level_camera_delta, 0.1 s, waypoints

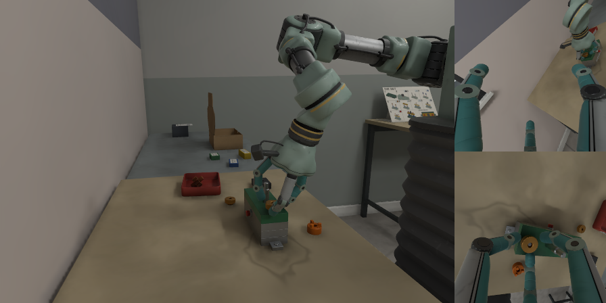R 91 246 582, -32 92 21, 8 -20 98, 37, tips 0 -27 146, 23 14 146, -23 13 146. L 272 12 213, -89 11 44, 46 21 86, 142, tips 0 82 147, 71 -41 147, -71 -41 147. Base. Camera 337, 0 23 97, 100 2 0

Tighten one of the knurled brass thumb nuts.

R500502502497403484499t500500500i498499500m501500500 L500500501500500500500 B500500500
